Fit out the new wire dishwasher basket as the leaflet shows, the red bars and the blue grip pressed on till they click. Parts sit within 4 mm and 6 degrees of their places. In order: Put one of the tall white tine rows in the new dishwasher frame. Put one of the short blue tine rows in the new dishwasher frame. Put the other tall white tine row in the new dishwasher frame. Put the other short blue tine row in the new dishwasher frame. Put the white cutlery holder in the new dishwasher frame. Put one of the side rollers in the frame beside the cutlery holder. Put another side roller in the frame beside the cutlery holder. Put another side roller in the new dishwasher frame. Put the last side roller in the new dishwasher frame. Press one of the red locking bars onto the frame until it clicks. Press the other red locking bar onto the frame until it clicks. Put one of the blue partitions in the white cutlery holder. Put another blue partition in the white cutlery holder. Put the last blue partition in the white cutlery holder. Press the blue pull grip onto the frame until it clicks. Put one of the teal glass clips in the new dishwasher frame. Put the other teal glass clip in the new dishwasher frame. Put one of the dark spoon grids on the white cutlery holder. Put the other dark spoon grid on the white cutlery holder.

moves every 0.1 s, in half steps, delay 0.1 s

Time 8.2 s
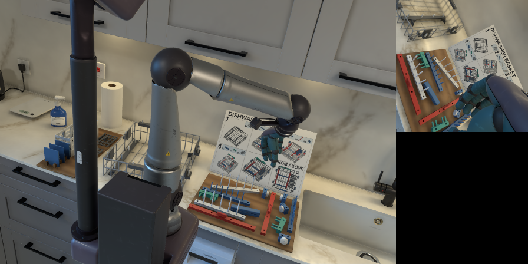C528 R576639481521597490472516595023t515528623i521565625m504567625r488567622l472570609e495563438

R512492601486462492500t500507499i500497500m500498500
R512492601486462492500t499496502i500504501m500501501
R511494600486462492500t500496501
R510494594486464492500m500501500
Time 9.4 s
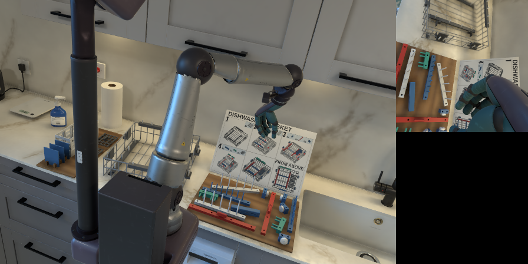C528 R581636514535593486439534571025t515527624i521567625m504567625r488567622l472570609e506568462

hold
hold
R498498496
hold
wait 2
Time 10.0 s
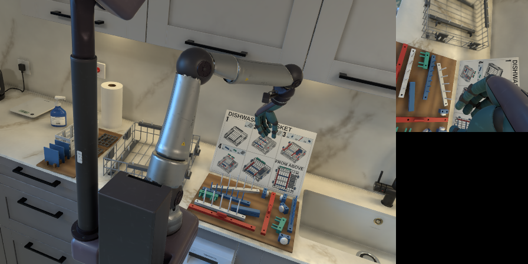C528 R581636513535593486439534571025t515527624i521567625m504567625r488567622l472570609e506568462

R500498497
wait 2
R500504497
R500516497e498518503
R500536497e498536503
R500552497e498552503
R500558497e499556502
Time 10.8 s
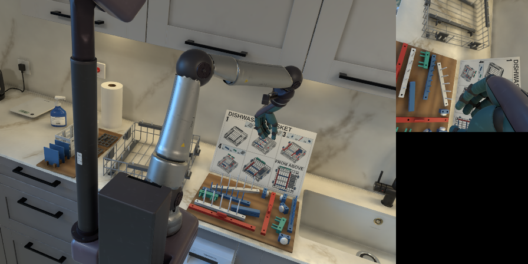C528 R581640513535593486439534571025t515527624i521567625m504567625r488567622l472570609e506572462

R500552497e498556499
R498538496e498546499
hold
hold
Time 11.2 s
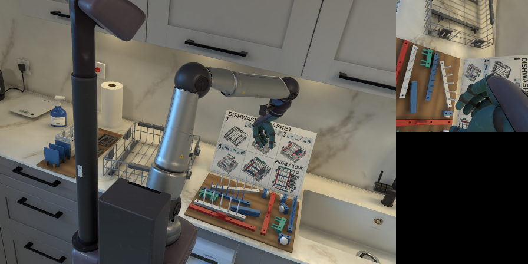C528 R581648513535593486439534571025t515527624i521567625m504567625r488567622l472570609e506580462

hold
hold
R496520512505510504500
R491542526511520506500
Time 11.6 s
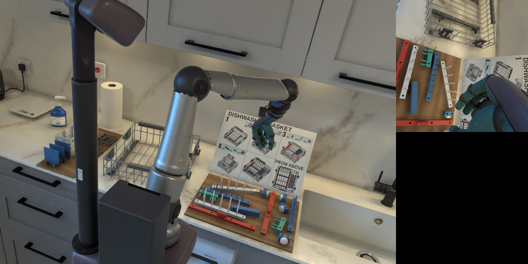C528 R581649514535593486439534572025t515527624i521567625m504567625r488567622l472570609e506580462

R485566541517530510500
R480580550521536513500
R478586556524540515500
R477590558524542515500
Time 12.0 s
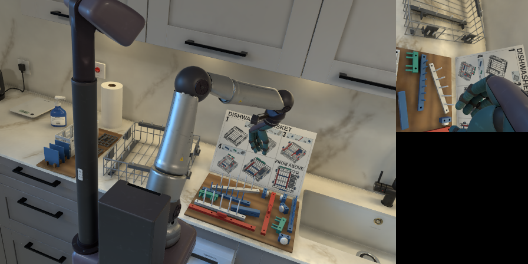C528 R578661522526596489452522585025t515527624i521567625m504567625r488567622l472570609e506581465

R477590558524542515500
R477592558523542519500
R479590559522542521500
R479592559521542523500e522524544
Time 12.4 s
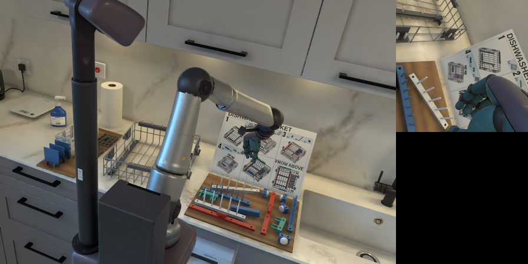C528 R573678533513599498475505597025t515527624i521567625m504567625r488567622l472570609e509583469

R480592557521540523500e524528545
R480594555521538523500e528530546
R484590543517530517500e532530541
R489580529512522511500e531528535
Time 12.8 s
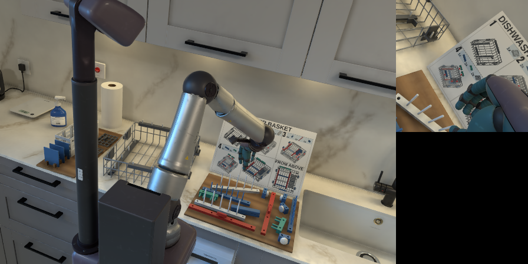C528 R570691542502600506493495600025t515527624i521567625m504567625r488567622l472570609e513588477

R493556512e522520524
hold
hold
R498500499502500501500
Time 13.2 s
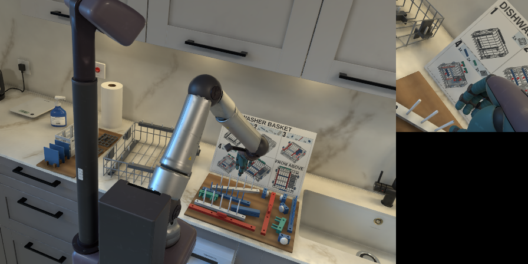C528 R569698544500600508499492600025t515527624i521567625m504567625r488567622l472570609e516590480

hold
hold
hold
R497522498
R497546498501498498500
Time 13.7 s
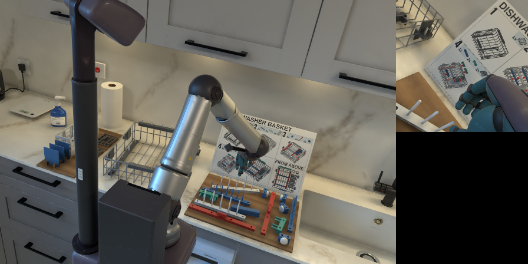C528 R569698544500600508499492600025t515527624i521567625m504567625r488567622l472570609e516591480

R497572498
R498584499
R500588497
R500584497e534546538
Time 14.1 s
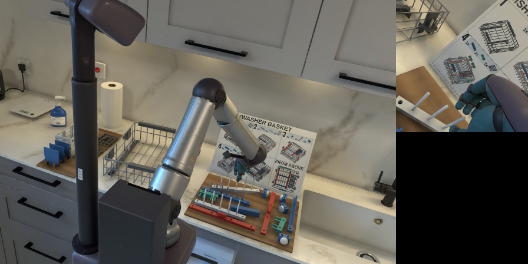C528 R569709544500600509498491600025t515527624i521567625m504567625r488567622l472570609e522596484

R500570497
R497552498
R498530499
hold
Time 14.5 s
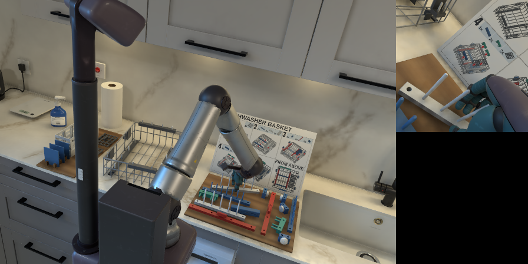C528 R569721544500600509497491600025t515527624i521567625m504567625r488567622l472570609e526601489

R500504497
Rt500505500i500495500m500495500r500495500l500495500
hold
Ri500494500m500495500r500494500l500495500
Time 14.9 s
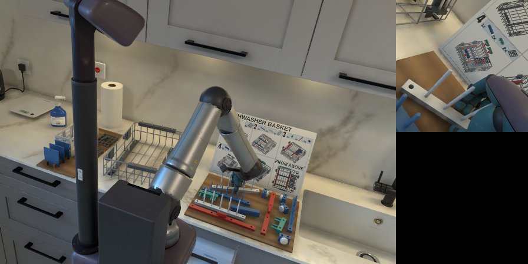C528 R569721544500600509498491600021t515528624i521564626m504564625r488565622l472567609e526602489

Rt500505500i500494500m500495500r500494500l500495500
Rt500505500i500494500m500495500r500495500l500495500
Rt500501500i500499500m500495500r500494500l500495500
Rt500506498i500497498m500500499r500499499l500494500
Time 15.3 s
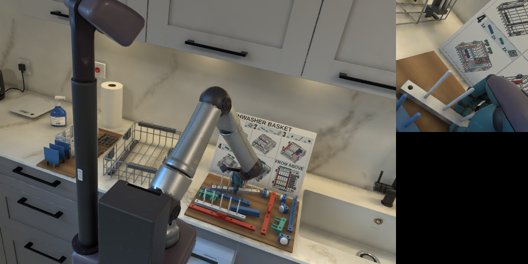C528 R569721544500600509498491600015t515529625i521559626m504559626r487559622l472560609e526602489

Rt501513496i500494498m500499499r500498499
Rt501520494i499491497m500498498r500497499
Rt501520494i499491497m500496498r500498499
R498502499i499490496r501497499
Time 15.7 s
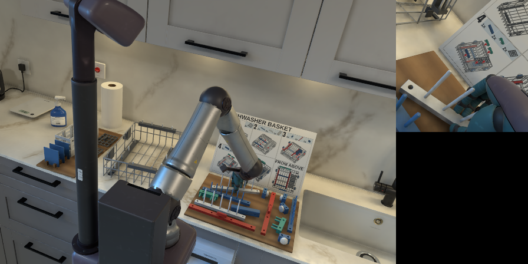C528 R569721544500600509498491600013t515530624i521559626m504559625r487558622l472555609e526602489

R500490497
R500478497i500490497
R500466497r500498499
R500462497
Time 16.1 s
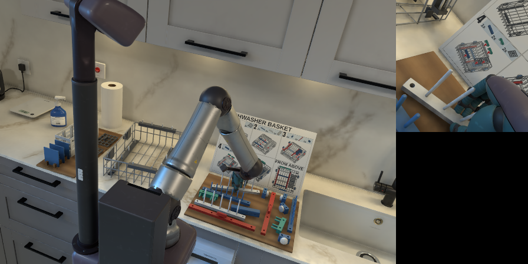C528 R569720544500600509498491600013t516531624i521559626m504559625r488558622l472555609e525600488

R500470497
hold
hold
hold
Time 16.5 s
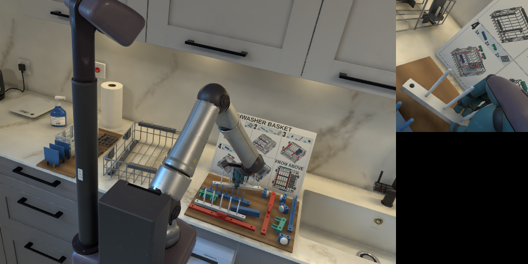C528 R569715544500600509498491600013t516531624i521559626m504559625r487558622l472555609e523598486

R498498499
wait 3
R498498499
hold
hold
R498474499
R496444502
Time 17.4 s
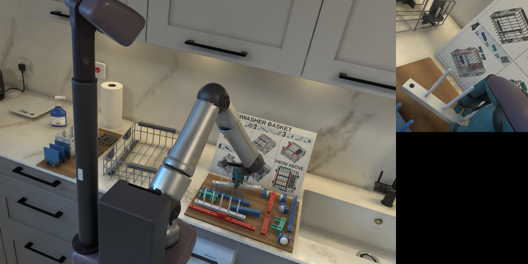C528 R569714544500600509498491600013t516531624i521559626m504559625r487558622l472555609e523598486

R483408510
R467388521500502500500
R440390538500504500500
R414408556502506501500
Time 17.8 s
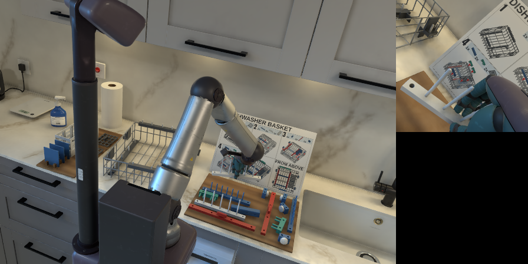C528 R564699547500600509498491600013t516531624i521559626m504559625r487558622l472555609e515590479

R387442576502506501500e425472484
R372468587503506500500e430486498
R363486595503506500500e433496510
R359494597503506500500
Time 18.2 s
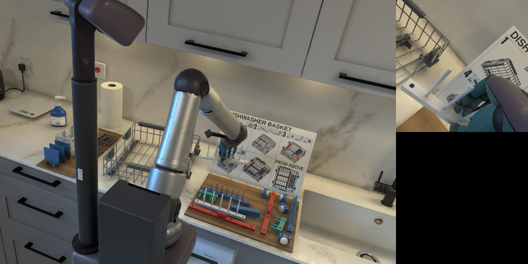C528 R545692560500600510502490599013t516531624i521559626m504559625r487558622l472555609e503586477

R357496596503508500500
R357498596503508500500
R357498596503508500500t500518494i499489496
R357498596504508501500e406532543
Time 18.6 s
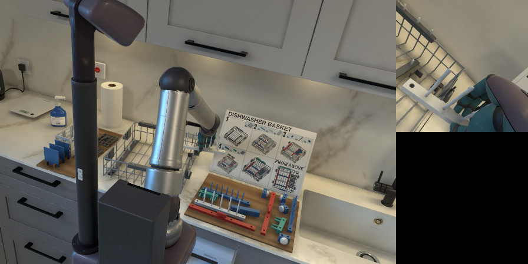C528 R519692579501599511507489599013t516531624i521559626m504559625r487558622l472555609e492588482

R357498596504506501500e388544544
R357498596504506501500
R359496597504506498500
R359498597503508500500
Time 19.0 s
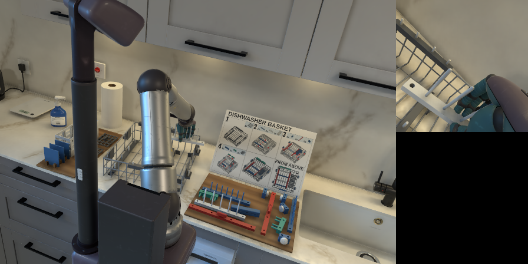C528 R499692593501599512510488599013t516531624i521559626m504559625r487558622l472555609e473596489

R358506594503508500500
R364522591504508501500e377612539
R383556578504506501500
R409588560
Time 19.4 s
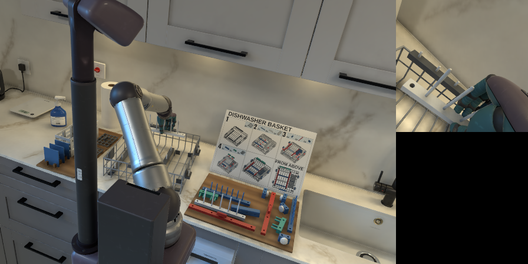C528 R475697610502599514514486598013t516531624i521559626m504559625r487558622l472555609e453613495

R444602536503504500500
R473594517
R492560504
R500530497502500501500
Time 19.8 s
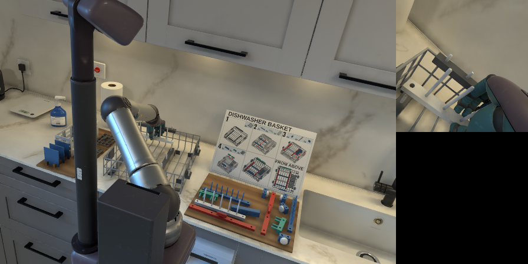C528 R470710613503599514515486598013t516531624i521559626m504559625r487558622l472555609e448625500

R502508497
hold
hold
hold
hold
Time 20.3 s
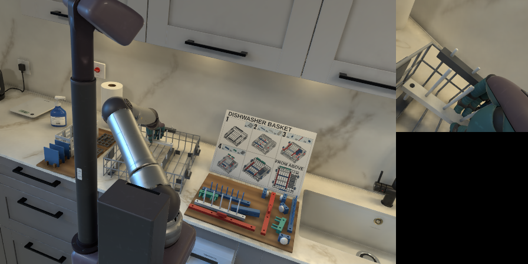C528 R470712613502599514515485598013t516531624i521559626m504559625r487558622l472555609e449625501

hold
R505496496
Rt499518494i499488495m501497499
hold
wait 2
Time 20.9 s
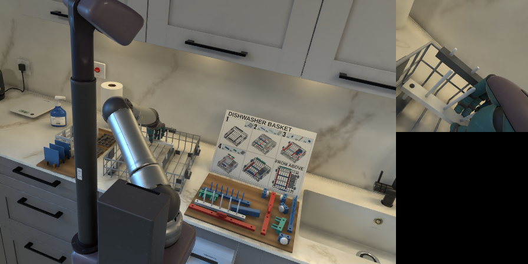C528 R470712613502599514515485598013t515531624i520559625m505559625r487558622l472555609e449625501

R501500496501502498500
R502502494500504497500
R502504494
hold
R501508498
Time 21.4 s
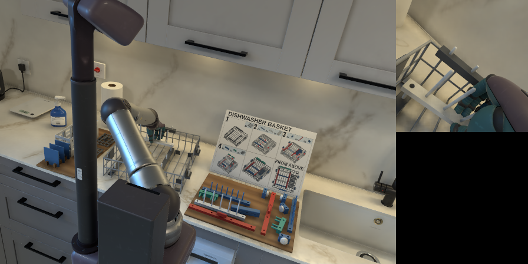C528 R470712613503599514517485598013t515531624i520559625m505559625r487558622l472555609e448627500

R501512498
R501512498
hold
hold
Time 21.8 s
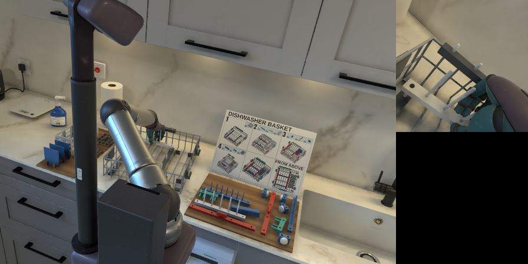C528 R470714613504599514517486598013t515531624i520559625m505559625r487558622l472555609e448628501

hold
R502508497498500499500
R501516498496500499500
R501524498493502500500
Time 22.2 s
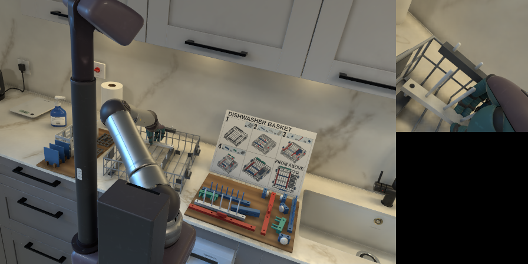C528 R470715613504599514517486598013t515531624i520559625m505559625r487558622l472555609e447629501

R501524498492502501500
R501516498
hold
hold
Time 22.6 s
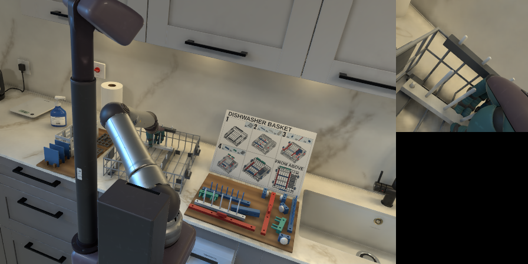C528 R470719613504599510518490598013t515531624i520559625m505559625r487558622l472555609e447632503

hold
Rt500509497i500494498m500498499r500499500
Rt500499500i500499500m500499500r500499500
Rt500498500i500502500m500502500r500502500l500502500
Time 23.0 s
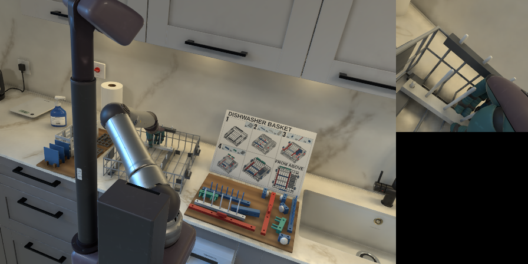C528 R470719613504599509518490598014t515531624i520559625m505560625r487558622l472555609e447632503

Rt500496500i500504500m500504500r500504500l500505500
Rt500496500i500508500m500507500r500505499l500511500
Rr500508500l500509500
Rt500499500i500503500r500506500l500508500
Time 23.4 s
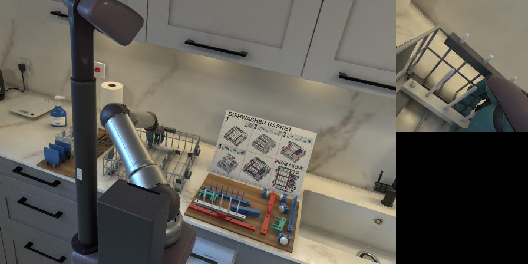C528 R470719613504599509518490598025t515526624i521567626m505566625r487564621l472565609e447632503

Rt500501500r500503500
R501488496
R502472491
R500446490e492478484
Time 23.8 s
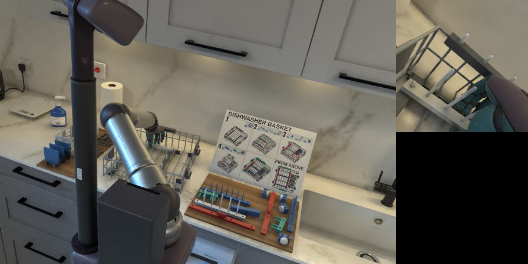C528 R470718613504599509518490598025t515526624i520567626m505567625r487567621l472569609e447631502

R502416491e492466477
R507388490e493458472
R519370487500504500500
R546380472500514500500
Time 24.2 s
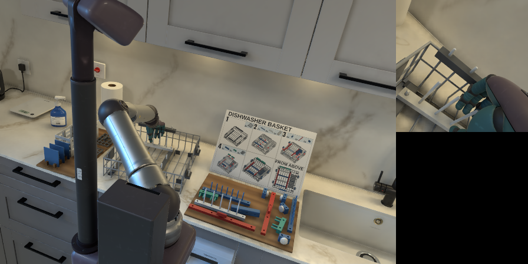C528 R471702612504599510518490598025t515527624i520567626m505567625r487567621l472569609e446624498

R581408450500526503500
R615444431500536503500
R638472418500542503500m499500500e499468474
R648488413499546502500
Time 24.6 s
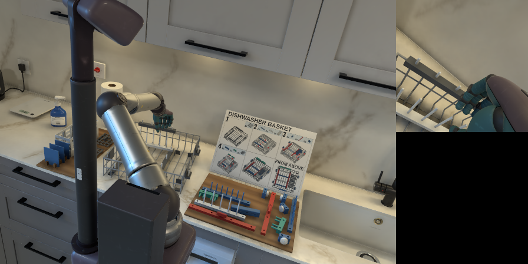C528 R483691604504599510531490594025t515527624i521567626m505567625r487567621l472569609e446616492

R651496410499548502500
R651498410499548502500
R654500409499548502500e509496504
R654500409499548502500e512502511
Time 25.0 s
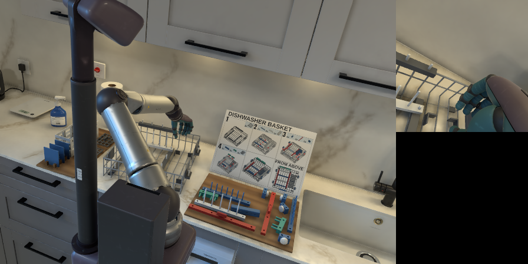C528 R511690589505600508558491581025t515527624i520567626m504567625r487567621l472569609e448613491

R654498409500548503500e516508519
R652498408502548501500e522510524
R652498408502548501500
R651498410499548502500
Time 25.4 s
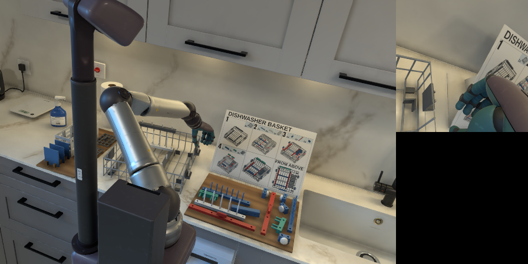C528 R532690576505600507575491565025t515527624i520567626m504567625r487567621l472569609e451614494

R652498411499548502500
R652498411498548503500
R654500409499548502500e561528552
R652498408498548503500e568534555
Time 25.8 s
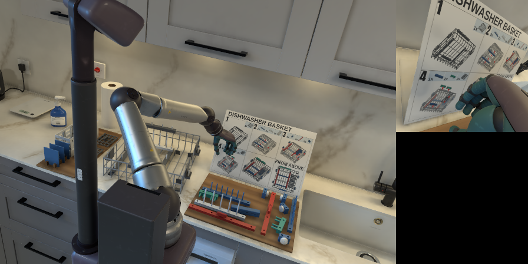C528 R557690562505600505590493543025t515527624i520567626m504567625r487567621l472569609e460616501

R652498408499548502500
R651498410498548503500
R654498409498548503500
R654500409498548503500e609544548
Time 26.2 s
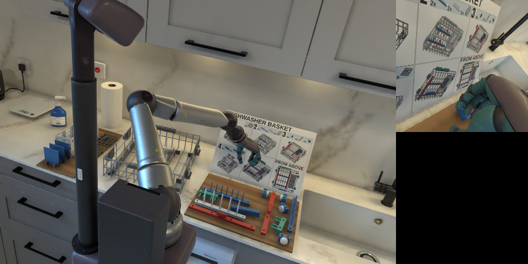C528 R581690548505600503598495517025t515527624i520567626m504567625r487567621l472569609e474621509

R654498409499548502500e618548542
R652500408499548502500e626552535
R652500408500548503500e635552525
R644518412500546503500
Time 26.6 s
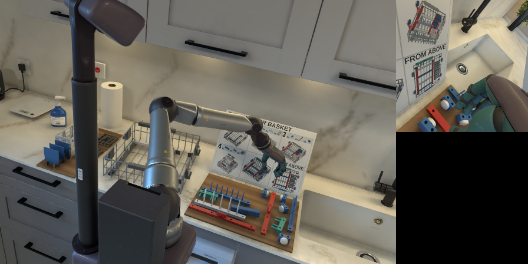C528 R606690533503600500599497490025t515527624i520567626m504567625r487567621l472569609e494629516

R630546422499542502500
R599572439499532502500
R561584461
R529570481
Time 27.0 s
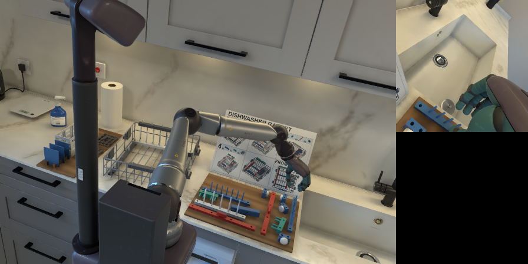C528 R626698521501600499595498468025t515527624i520567626m504567625r487567621l472569609e512638517

R508544493
hold
R500504497500502500500
hold
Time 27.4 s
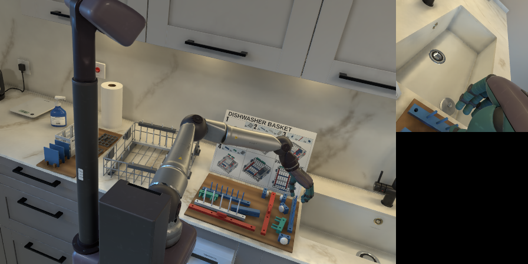C528 R629705520502600499594498466025t515527624i520567626m504567625r487567621l472569609e513641517

hold
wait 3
R497500500
hold
R496500499
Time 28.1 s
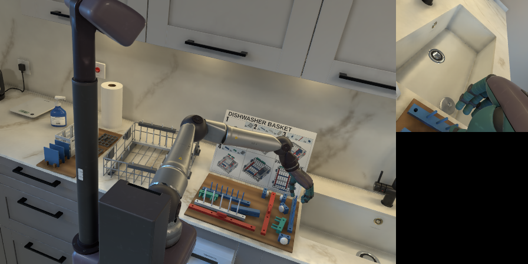C528 R629705520501600499594498465025t515527624i520567626m504567625r487567621l472569609e513641517

hold
hold
hold
R500514497
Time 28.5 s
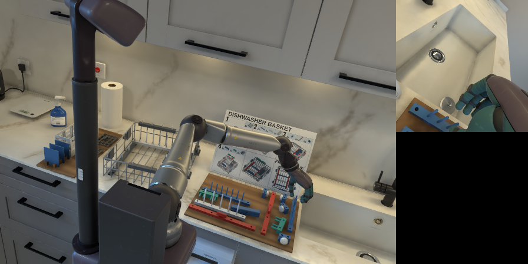C528 R628705520501600499594498466025t515527624i520567626m504567625r487567621l472569609e513641517

R500532497e501524506
R501554496
R501564496
R501562496
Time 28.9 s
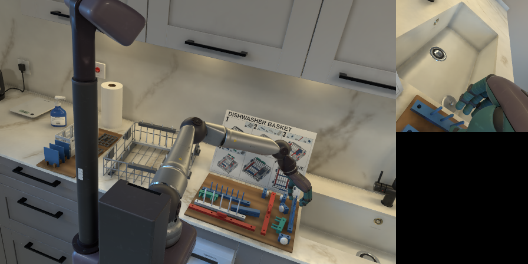C528 R628712520501600499594498466025t515527624i520567626m504567625r487567621l472569609e514645518

R500554497
R498542499
R498532499
R500518497
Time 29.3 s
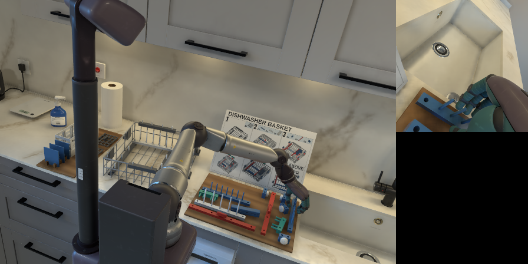C528 R628720520501600499594498465025t515527624i520567626m504567625r487567621l472569609e515649519

R500510497
hold
Rt500505500i501494500m500495500r500496500l500495500
hold
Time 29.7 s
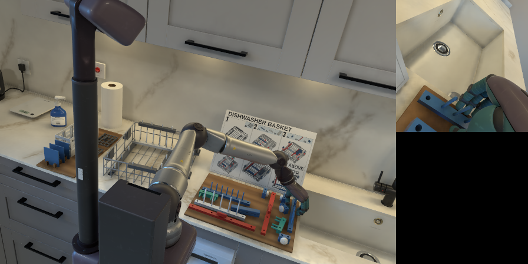C528 R628721520501600499594498466024t515527624i521565626m504566625r487566621l472568609e515650519

Rt500505500i500494500m500495500r500496500l501494500
Rt500506500i500494500m500495500r500496500l501494500
Rt500506500i500494500m500495500r500496500l500495500
Rt500502499i500499499m500494499r500495500l500495500
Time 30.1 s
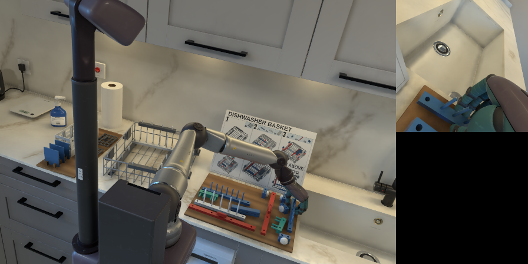C528 R628721520501600499594499466015t515529626i521559627m503560626r487560621l472559609e515650519

Rt501510497i499495498m501498499r500493500l500496500
Rt502518494i499491497m501497498
R500500497t503525492i499488496m501496498r501498499
R501490498t502524492m500496498r501497499
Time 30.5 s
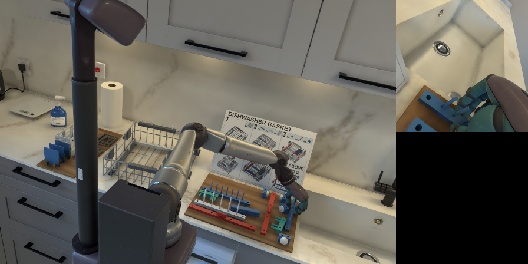C528 R628721520501600499594499466013t515530625i521558626m504558625r487557622l473556609e515650519

R501476498i499488495l500499500
R500466500t501523492i500487495r500497499
R498462499e493490500
R497470498m500495498r500497499e493492500
